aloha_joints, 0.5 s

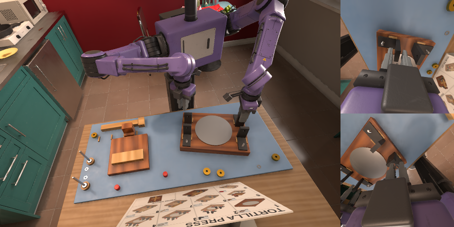R joints 124 66 68 130 71 108 -94, 383 -221 165, 1 -2 -100, -86 -51 0, 14. L joints 128 -2 42 79 -15 -73 128, 527 -4 117, 1 0 -100, 85 -52 0, 26. Torso joints 764. Base. Camera 844 -440 709, -62 21 -76, 41 91 -9
[2.239, -0.042, 0.730, 1.376, -0.263, -1.269, 2.230, 0.27, 2.167, 1.144, 1.191, 2.267, 1.234, 1.893, -1.633, 0.15, 0.764, 0.000, 0.000, 0.000]

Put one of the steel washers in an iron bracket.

[2.241, -0.040, 0.730, 1.378, -0.264, -1.268, 2.229, 0.27, 2.020, 1.051, 1.192, 2.351, 1.199, 1.727, -1.347, 0.00, 0.764, 0.000, 0.000, 0.000]
